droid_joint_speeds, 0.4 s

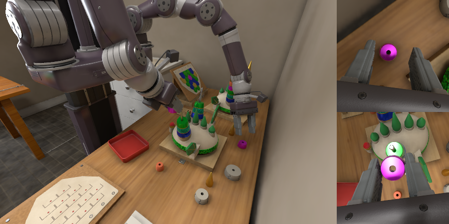R joints 1 11 58 92 73 45 30, 384 -43 1022, 4 67 -74, 100 -9 -2, 35. L joints 10 71 18 65 68 25 62, 587 195 844, 32 -34 -88, -71 -70 1, 51. Torso joints 827. Base. Camera 606 -400 1251, -48 71 -51, 84 54 -3

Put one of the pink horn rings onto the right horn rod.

[-0.01, 0.00, -0.02, 0.00, -0.01, 0.02, 0.03, 1.00, 0.00, 0.07, -0.04, -0.05, -0.04, 0.01, 0.05, 0.46, 0.000, 0.000, 0.000, 0.000]
